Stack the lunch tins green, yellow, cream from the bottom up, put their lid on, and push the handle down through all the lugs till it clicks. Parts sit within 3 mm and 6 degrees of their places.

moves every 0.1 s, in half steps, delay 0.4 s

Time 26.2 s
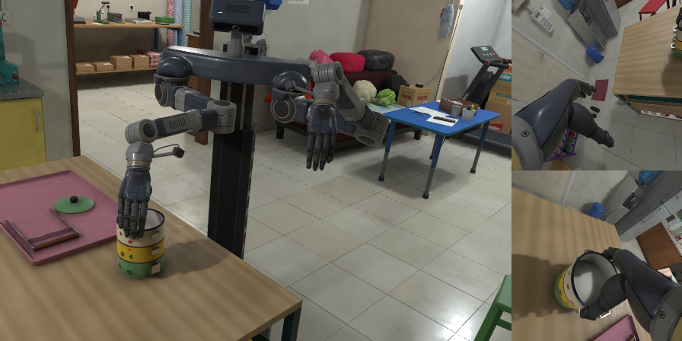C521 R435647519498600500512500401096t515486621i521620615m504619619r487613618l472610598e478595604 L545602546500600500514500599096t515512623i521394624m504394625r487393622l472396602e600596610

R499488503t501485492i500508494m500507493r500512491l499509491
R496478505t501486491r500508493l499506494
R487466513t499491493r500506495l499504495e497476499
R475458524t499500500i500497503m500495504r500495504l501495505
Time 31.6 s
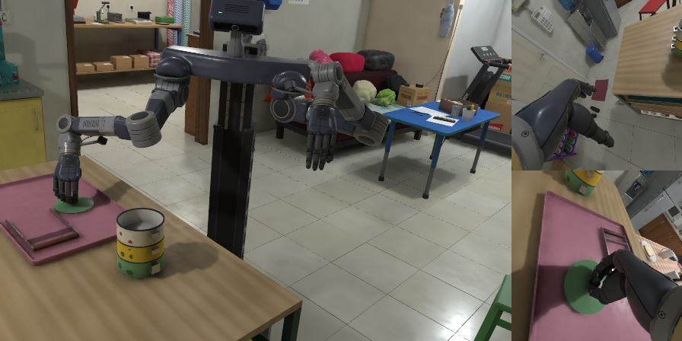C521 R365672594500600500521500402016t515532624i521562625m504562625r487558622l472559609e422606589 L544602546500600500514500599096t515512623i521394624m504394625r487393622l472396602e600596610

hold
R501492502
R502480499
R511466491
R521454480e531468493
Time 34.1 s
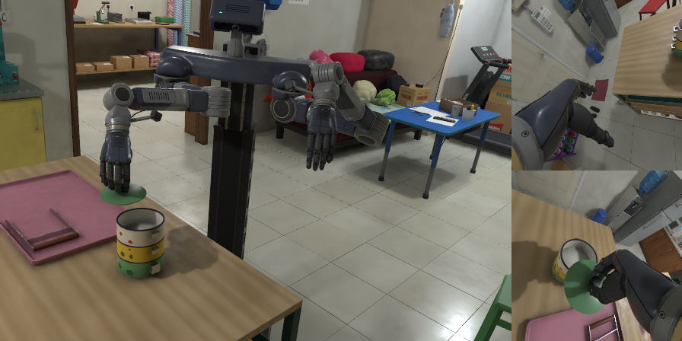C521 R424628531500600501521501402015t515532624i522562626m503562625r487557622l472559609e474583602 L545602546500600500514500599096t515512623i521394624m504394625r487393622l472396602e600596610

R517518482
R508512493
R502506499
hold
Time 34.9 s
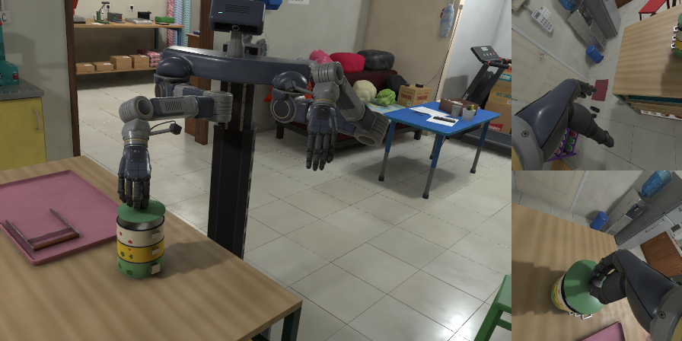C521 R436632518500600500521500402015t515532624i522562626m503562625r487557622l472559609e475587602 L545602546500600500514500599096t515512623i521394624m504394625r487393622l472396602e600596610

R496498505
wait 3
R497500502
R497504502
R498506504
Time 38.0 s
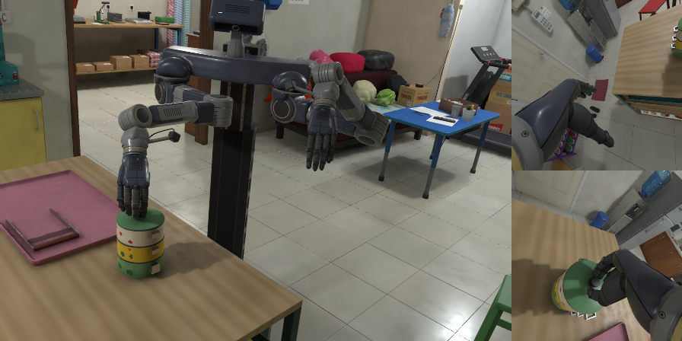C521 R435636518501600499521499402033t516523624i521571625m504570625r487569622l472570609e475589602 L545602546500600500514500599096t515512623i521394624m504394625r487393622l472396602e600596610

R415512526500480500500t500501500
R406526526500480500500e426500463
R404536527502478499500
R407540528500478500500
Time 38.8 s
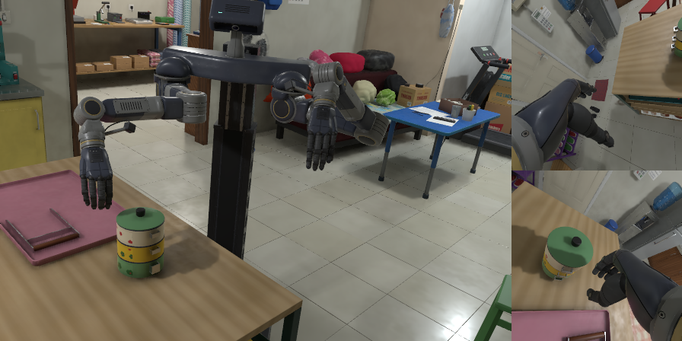C521 R404639527500600500545500411032t515523624i521570625m504571625r487571622l472573609e452588591 L544602546500600500514500599096t515512623i521394624m504394625r487393622l472396602e600596610

R423556523500480500500
R433556520500480500500
R448550518500484500500
R463542513498488501500
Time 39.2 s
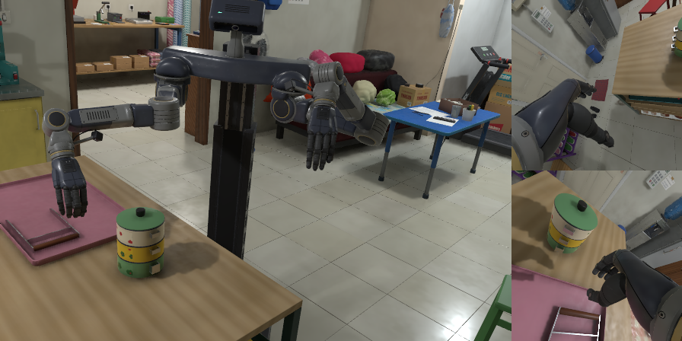C521 R385650532500600500559500419032t515523624i521570625m504571625r487571622l472573609e432593588 L544602546500600500514500599096t515512623i521394624m504394625r487393622l472396602e600596610

R479528508498492501500
R490516506500496500500
R497506502
hold
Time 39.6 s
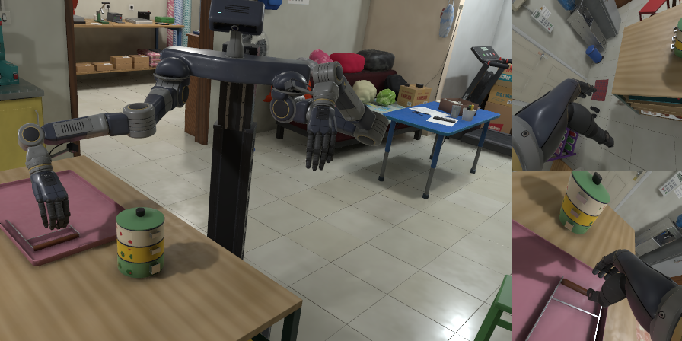C521 R373662535500600500569500427032t515523624i521570625m504571625r487571622l472573609e417600589 L544602546500600500514500599096t515512623i521394624m504394625r487393622l472396602e600596610

hold
hold
hold
hold
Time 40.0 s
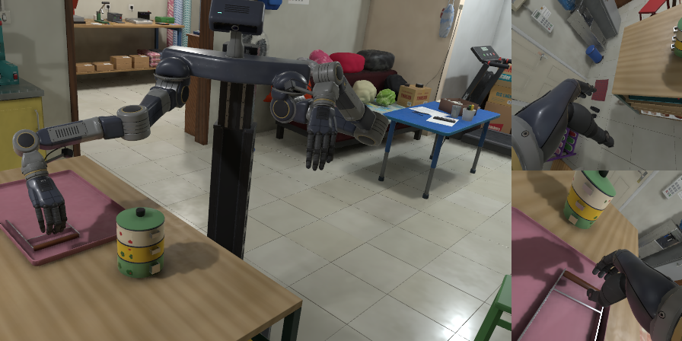C521 R372664536500600500570500429032t515523624i521570625m504571625r487571622l472573609e414602590 L544602546500600500514500599096t515512623i521394624m504394625r487393622l472396602e600596610

R501498502
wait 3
R502506503
R502516503
R501532502
R501542502
R499542503e492516507
R499536503t500503500i500496500m500497500r500496500l500496500
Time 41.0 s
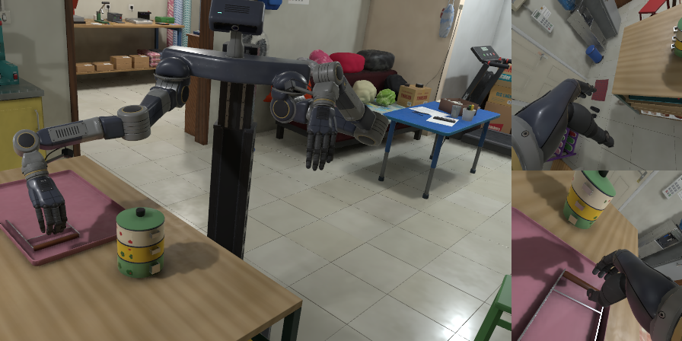C521 R372665536500600500570500429032t515523624i521570625m504571625r487571622l472573609e415603590 L544602546500600500514500599096t515512623i521394624m504394625r487393622l472396602e600596610

R499524503t500504500i500495500m500496500r500495500l500495500
R501514502t500504500i500495500m500496500r500495500l500495500
Rt500504500i500495500m500496500r500495500l500495500
Rt500504500i500495500m500496500r500495500l500495500
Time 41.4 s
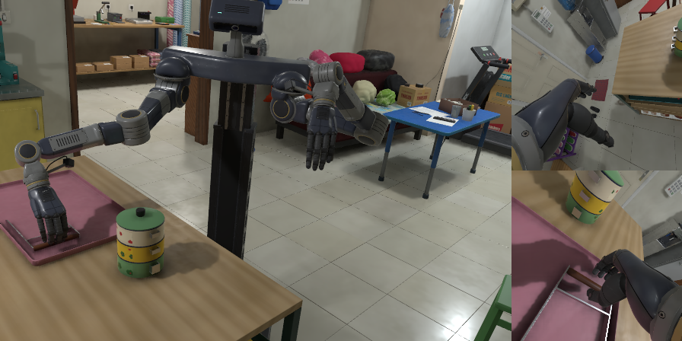C521 R372674535500600500570500429032t515523624i521570625m504571625r487571622l472573609e413606591 L544602546500600500514500599096t515512623i521394624m504394625r487393622l472396602e600596610

Rt500504500i500494500m500496500r500495500l500495500
Rt500504500i500494500m500496500r500495500l500495500
Rt500504500i500493499m500496500r500495500l500495500
R497506507501500502500t500499500i500493499m500496500r500494500l500495500
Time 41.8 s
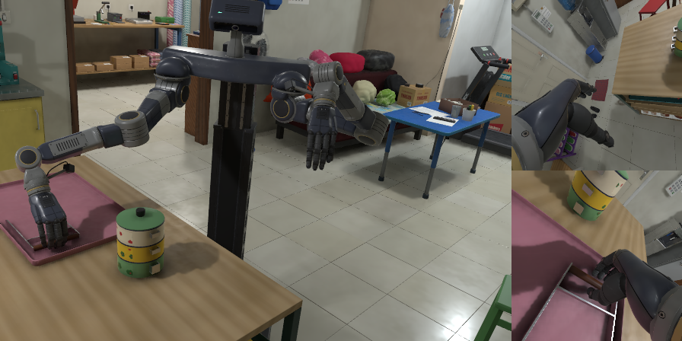C521 R373676535501600500570500429021t515528624i521564626m504565625r487564622l472565609e412607591 L545602547500600500514500599096t515512623i521394624m504394625r487393622l472396602e600596610

Rm500496500r500494500l500495500
Ri500499500m500495500r500500499l500495500
Rm500495500l500495500
Rm500498500
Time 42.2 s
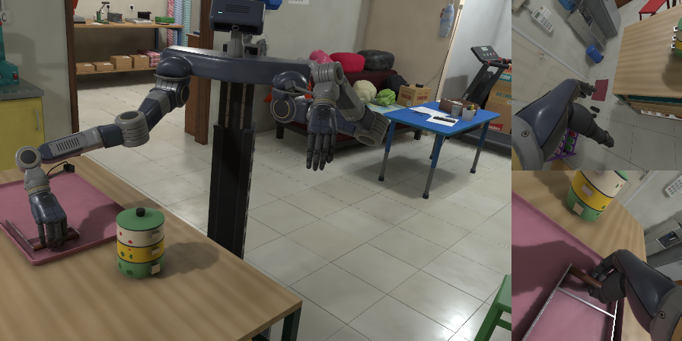C521 R373676535500600500570499429014t515531624i521559626m504560625r487558622l472559609e413607591 L544602547500600500514500599096t515512623i521394624m504394625r487393622l472396602e600596610

Rt501516496i500491497m500497498r501499500l500499500
Rt503531488i499483493m501493496r501497499
Rt505541480i498477489m501489494r501496498
Rr500496498
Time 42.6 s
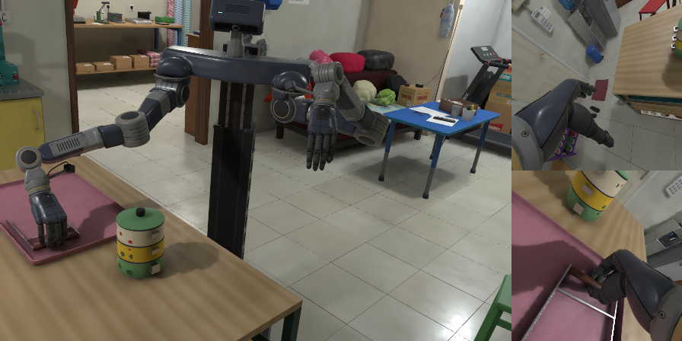C521 R373676535500600500570500429014t515528624i521558626m504557626r487558621l472554609e413607591 L545602546500600500514500599096t515512623i521394624m504394625r487393622l472396602e600596610

Ri498476489m500487494l500499500
Rr500497499
R499504505
R498496504
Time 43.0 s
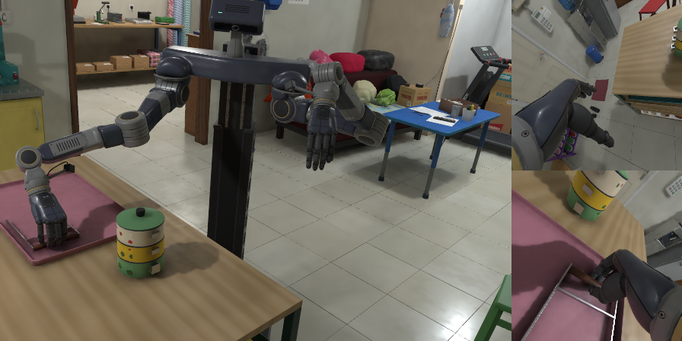C521 R373676535500600500570500429009t516532624i523556625m504557625r488557621l472553609e413607591 L544602546500600500514500599096t515512623i521394624m504394625r487393622l472396602e600596610

R498486504498502501500
R501466502493504500500
R504448502490506499500
R508438502482510497500
R511434503475514497500e540464490
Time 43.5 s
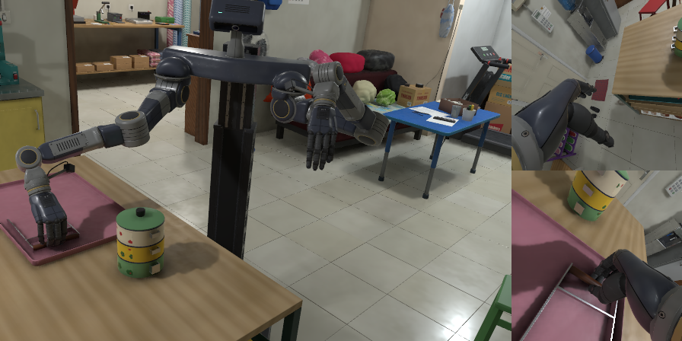C521 R372675535500600500570500429009t515532624i520557626m503556625r488556620l472552609e413607591 L544602546500600500514500599096t515512623i521394624m504394625r487393622l472396602e600596610

R511434503472516496500e541458491
R513438502469518495500e535462493
R513440502469518495500t504538481i499475488r500499500e539466495
R512438500469518495500e534466498
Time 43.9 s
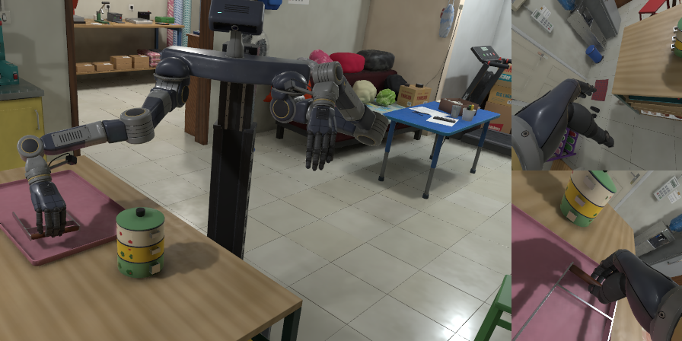C521 R373665535501599488565490425009t516532624i520557626m503556625r488555620l472552609e421601589 L544602547500600500514500599096t515512623i521394624m504394625r487393622l472396602e600596610

R512438500469518495500e538468501
R512438500469518495500e532466502
R513440502469518495500e533466504
R514442501469518495500e531470505
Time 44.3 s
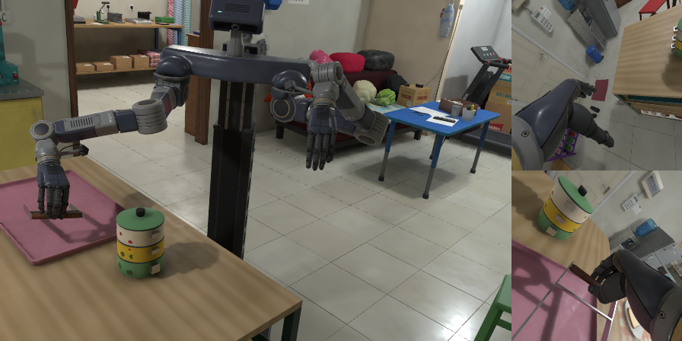C521 R376651534501594465554470421009t516532624i521557626m503556625r488555620l472552609e430592588 L544602546500600500514500599096t515512623i521394624m504394625r487393622l472396602e600596610

R515440498469518495500e532468506
R513440499469518495500e533470508
R513440499469518495500t503538481r500499500e534470510
R513442499467518496500e532472511
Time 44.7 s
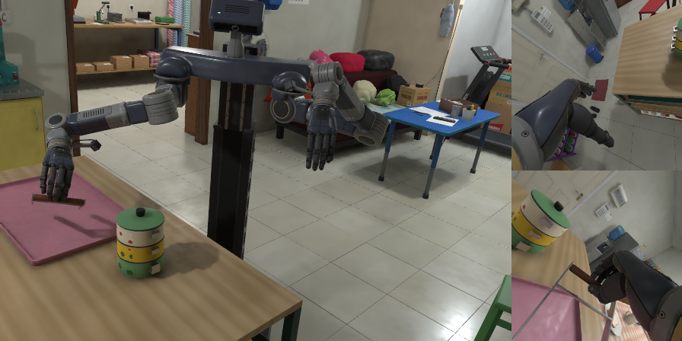C521 R379635532497581441540447425009t516532624i521557626m503556625r488555620l472552609e437585588 L544602546500600500514500599096t515512623i521394624m504394625r487393622l472396602e600596610

R515442498467518496500e529468513
R515440498469516495500
R515440498469516495500
R515442498469518495500
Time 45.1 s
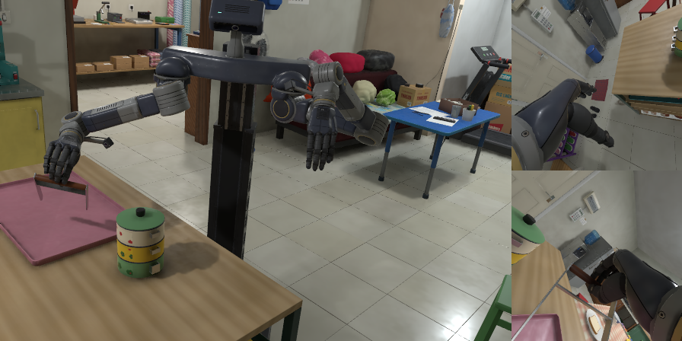C521 R382622531490565424528429436009t516532624i521557626m503556625r487555620l472552609e445578590 L544602546500600500514500599096t515512623i521394624m504394625r487393622l472396602e600596610

R515442498467518496500t502538481m502488493
R515444498467518496500e543496516
R514442496467518496500e543498516
R514442496469518495500e544502518
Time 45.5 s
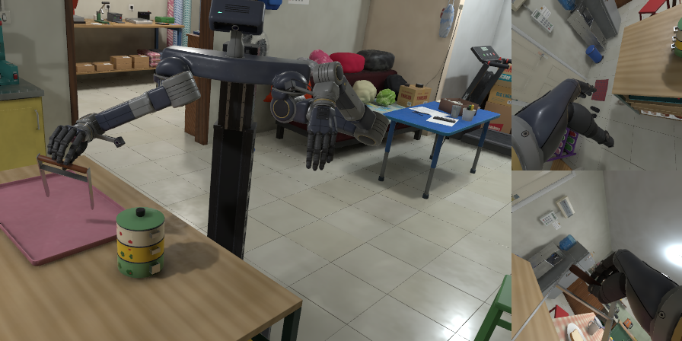C521 R385610530482548414519416449009t516532624i521556626m503556625r487554621l472552609e452572594 L544602546500600500514500599096t515512623i521394624m504394625r487393622l472396602e600596610

R516440495468518494500e547506520
R516442495467518496500
R514448496470518497500e534506517
R511456495475514497500e532514514
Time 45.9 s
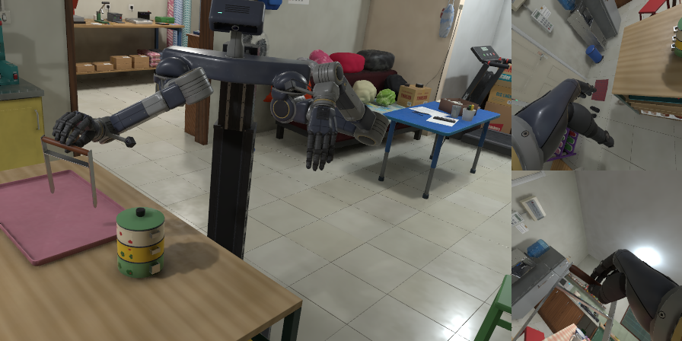C521 R388595528470524408510405472009t516532624i521556626m505556625r487555621l472552609e461571598 L544602546500600500514500599096t515512623i521394624m504394625r487393622l472396602e600596610

R510468497482510497500e522512510
R506480499487506498500e510502505
R501490502
hold
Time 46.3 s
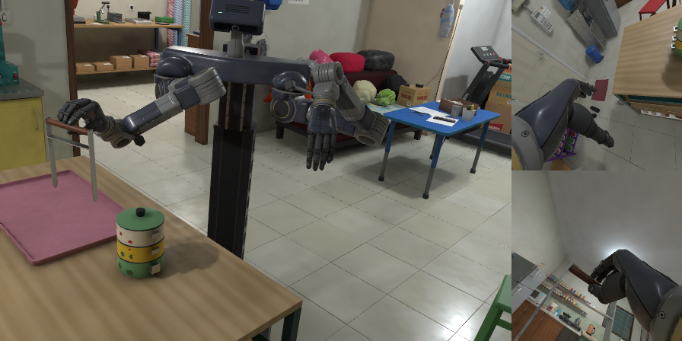C521 R391585526460507409505401490009t516532624i521556626m505556625r487555621l472552609e469572602 L545602546500600500514500599096t515512623i521394624m504394625r487393622l472396602e600596610

hold
hold
hold
hold
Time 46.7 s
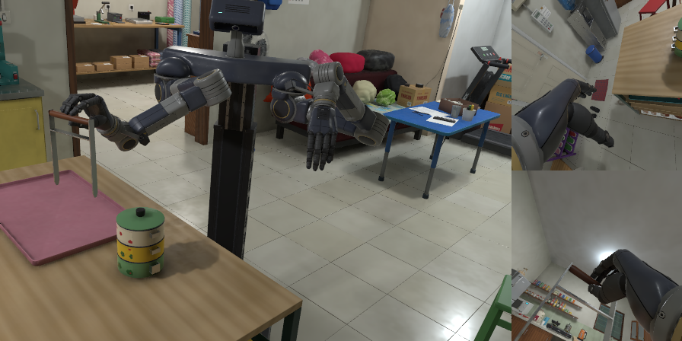C521 R392581526456501410503400497009t516532624i521556626m505556625r487555621l472552609e471573602 L544602546500600500514500599096t515512623i521394624m504394625r487393622l472396602e600596610

R498498504
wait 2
R498498504e503514498
Re513534499
Re525550503
Re520554502
hold
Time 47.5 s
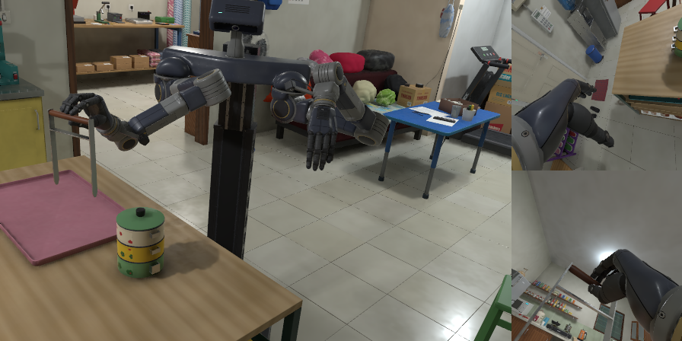C521 R392581526457501410504400497009t516532624i521556626m505556625r487555621l472552609e471574602 L544602546500600500514500599096t515512623i521394624m504394625r487393622l472396602e600596610

Re502514499
hold
hold
hold
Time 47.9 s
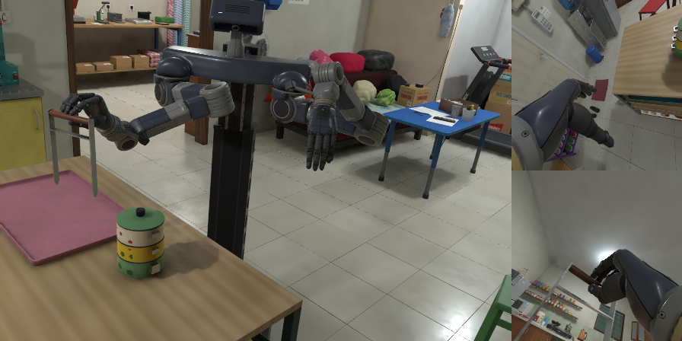C521 R392581526457501410504400497009t516532624i521556626m505556625r487555621l472552609e475582603 L545602546500600500514500599096t515512623i521394624m504394625r487393622l472396602e600596610

B500502499
B502508496
Rt501538481i498475487 B503517492
B505526488
B506533484
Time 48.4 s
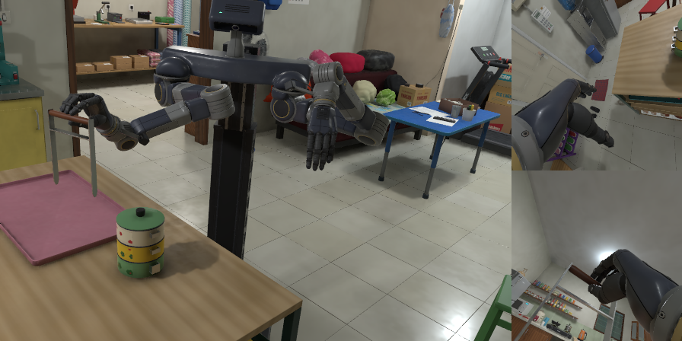C521 R392581526457501410504400497009t516532624i521556626m505556625r487555621l472552609e476583603 L544602546500600500514500599096t515512623i521394624m504394625r487393622l472396602e600596610

B508540480
R504498502500502500500 B509546477
B510552475
B511556473
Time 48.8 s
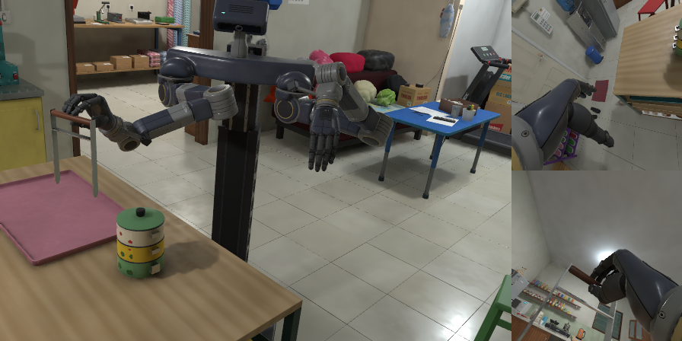C521 R396581526453501411503400497009t515532624i522556626m505556625r487556621l472552609e483583600 L549602541500600500517500599096t515512623i521394624m504394625r487393622l472396602e607596603

B512559471
B513561470
B513562470
B513562470
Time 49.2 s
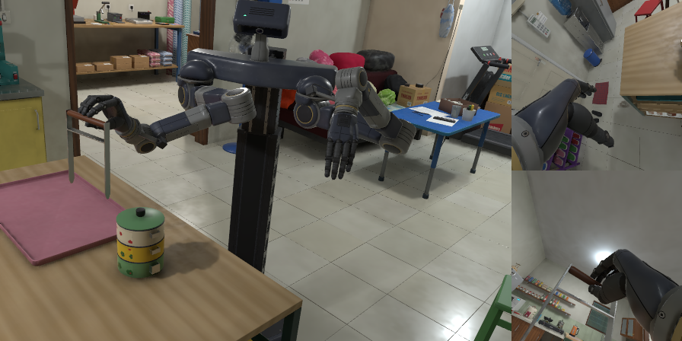C521 R405581526447501415503400497009t515532624i522556626m505556625r487556621l472552609e499583593 L559602531500600500524500597096t515512623i521394624m504394625r487393622l472396602e623596586

R498498504 B513560470
B512558471
B511554473
B510550476
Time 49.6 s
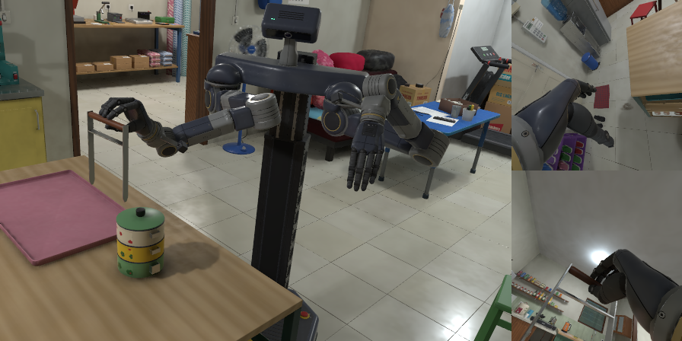C521 R420581523439501421503400496009t515532624i522556626m505556625r487556621l472552609e517583582 L573602512500600500534500594096t515512623i521394624m504394625r487393622l472396602e640596564

B509544479
B507538481
B506530485
B504523489
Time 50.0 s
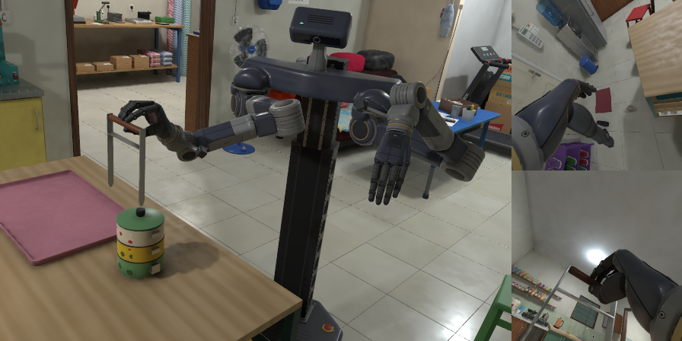C521 R431581521432501426503400496009t515532624i522556626m505556625r487556621l472552609e532583571 L582602497500600500541500591096t515512623i521394624m504394625r487393622l472396602e653596543

B503514493
B501506497
hold
Rt503538481r501497499
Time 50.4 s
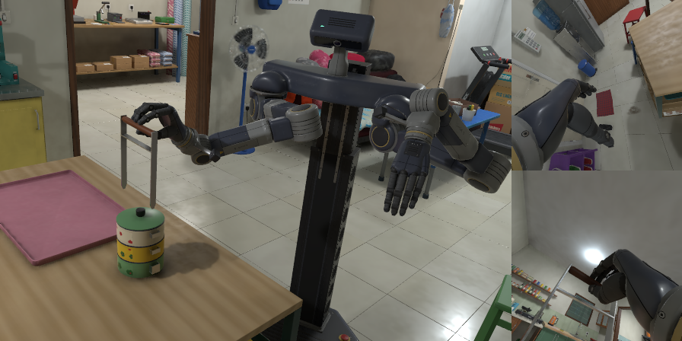C521 R437581519429501430502400496009t515532624i522556626m505556625r487556621l472552609e540583564 L587602488500600500546500589096t515512623i521394624m504394625r487393622l472396602e660595530

hold
hold
hold
hold
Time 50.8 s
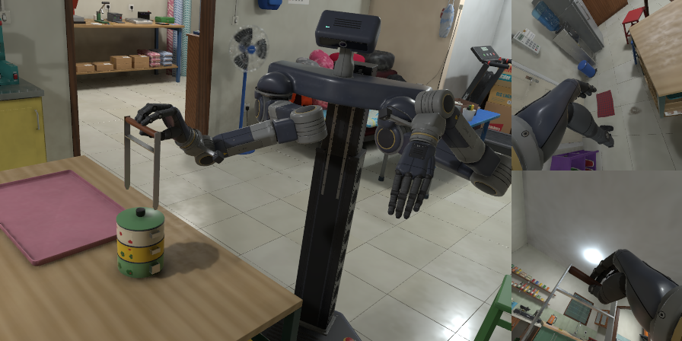C521 R437581519428501430502400496009t515532624i522556626m505556625r487556621l472552609e541583564 L587602487500600500546500589096t515512623i521394624m504394625r487393622l472396602e661595529

hold
hold
R499504505
R499512503
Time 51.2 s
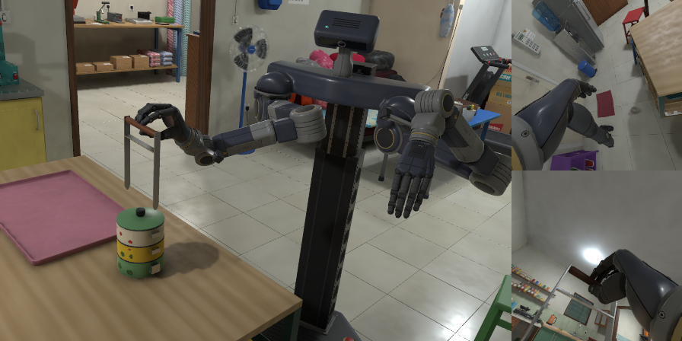C521 R437581519429501430502400496009t515532624i522556626m505556625r488556621l472552609e542583564 L588602487500600500546500589096t515512623i521394624m504394625r487393622l472396602e661596529

R499524503497500499500
R498534504
R496538505497502499500
R496536505496502498500e488516496
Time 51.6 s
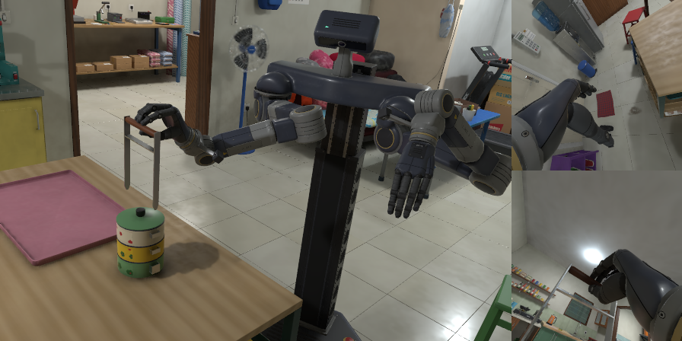C521 R437582519428501430502400496009t515532624i522556626m505556625r488556621l472552609e541584563 L588602487500600500546500589096t515512623i521394624m504394625r487393622l472396602e661596529

R496526505
R499516505
R500508504
Rt504538481
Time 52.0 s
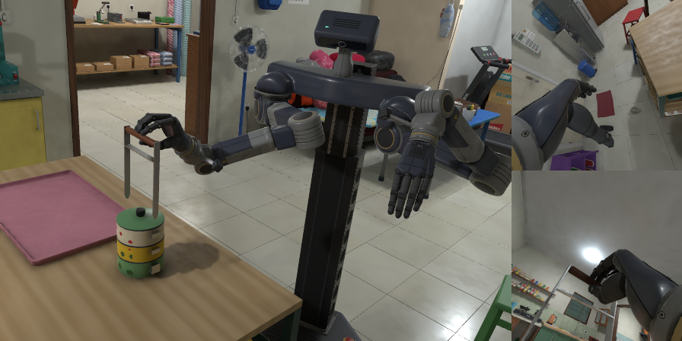C521 R437589519428500431502400498009t515532624i522556626m505556625r488556621l472552609e540589563 L588602487500600500546500589096t515512623i521394624m504394625r487393622l472396602e661596529

R499498503
hold
R499500503 L499498503
R499508503
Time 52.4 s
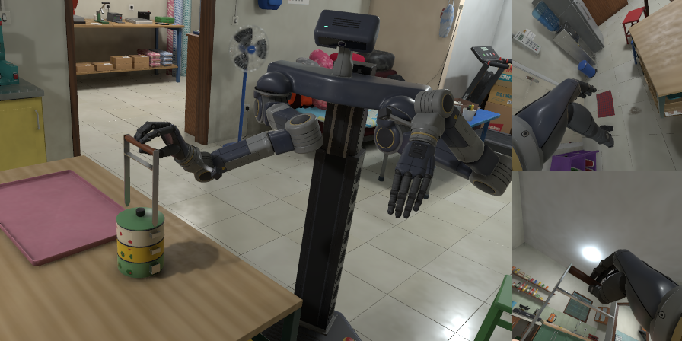C521 R437593519428500431501400499009t515532624i522556626m505556625r488556621l472552609e540590562 L588602487500600500546500589096t515512623i521394624m504394625r487393622l472396602e661596529

R498518504
R498524504
R499522503
R499512503
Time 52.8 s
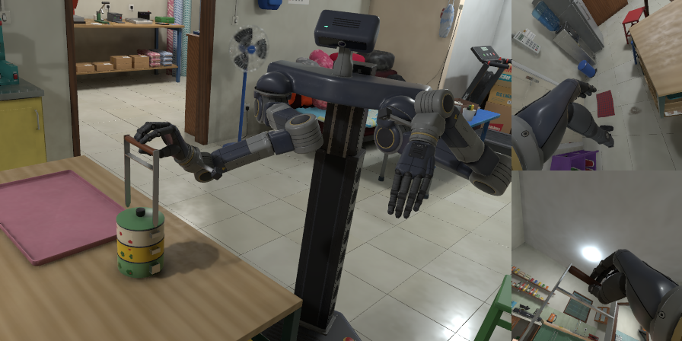C521 R437593519428500431501400499009t515532624i522556626m505556625r488555621l472552609e539591562 L588602487500600500546500589096t515512623i521394624m504394625r487393622l472396602e661596529

hold
hold
R500498504
hold
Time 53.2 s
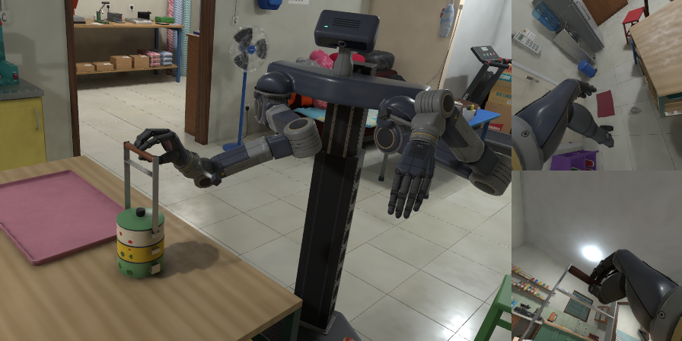C521 R436598519428500431501400499009t515532624i522556626m505556625r488555621l472552609e539594562 L588602487500600500546500589096t515512623i521394624m504394625r487393622l472396602e661596529

R499502503
R499506503
R499510503501500502500
R499510503
R499508503e492500498
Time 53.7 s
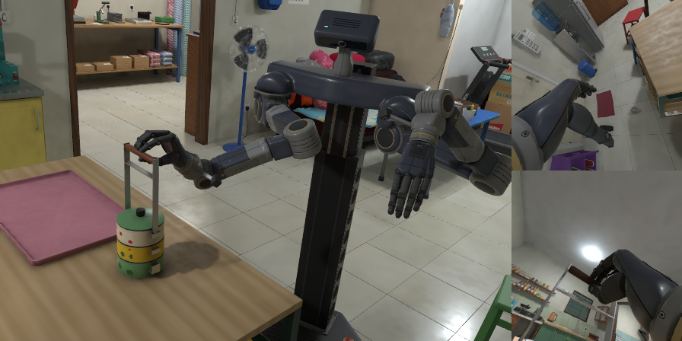C521 R436599519428500431501400499009t515532624i522556626m505556625r488555621l472552609e539594562 L588602487500600500546500589096t515512623i521394624m504394625r487393622l472396602e661596529

R499508503
R499508503
R500510504
R500510504
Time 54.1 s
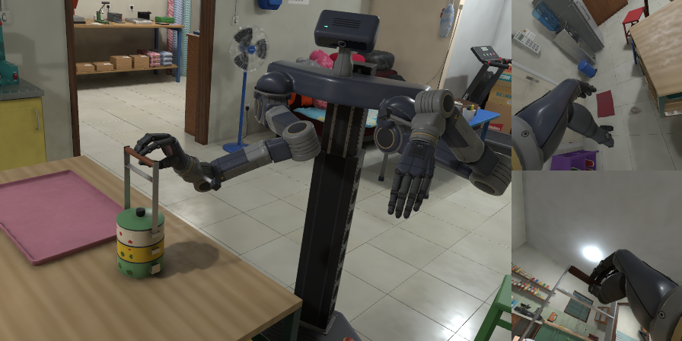C521 R436601519428500431502400498009t515532624i522556626m505556625r488555621l472552609e538595562 L588602487500600500546500589096t515512623i521394624m504394625r487393622l472396602e661596529

R499510503
R498508504
R498508504
R499510503
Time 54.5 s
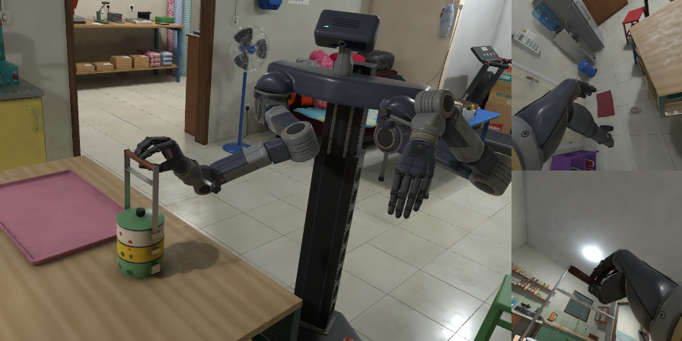C521 R437603519428500431502400498009t515532624i522556626m505556625r488555621l472552609e538597562 L588602487500600500546500589096t515512623i521394624m504394625r487393622l472396602e661596529

R499510503
R499508503
R499508503
R500510504
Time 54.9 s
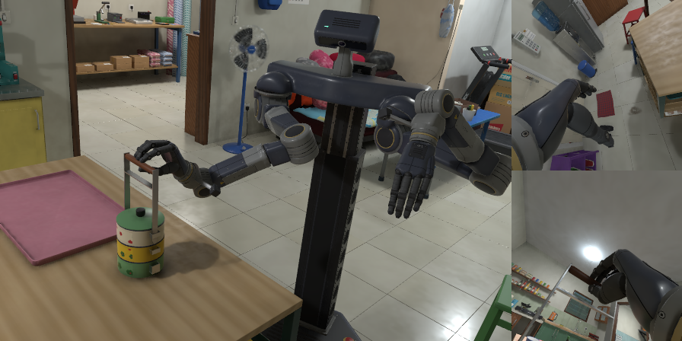C521 R436606519428500431502400498009t515532624i522556626m505556625r488555621l472552609e537598562 L588602487500600500546500589096t515512623i521394624m504394625r487393622l472396602e661596529

R500510504
R499510503
R499510503
R499508503
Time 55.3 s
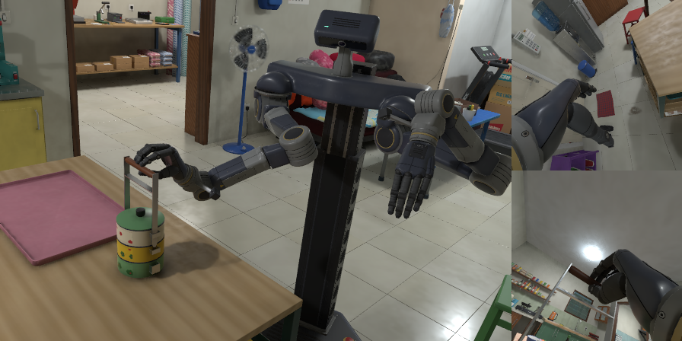C521 R436608519428500431502400498009t515532624i522556626m505556625r488555621l472552609e537600562 L588602487500600500546500589096t515512623i521394624m504394625r487393622l472396602e661596529

R499508503t505538482i498475487m500487493
R499508503
R498510504
R499510503
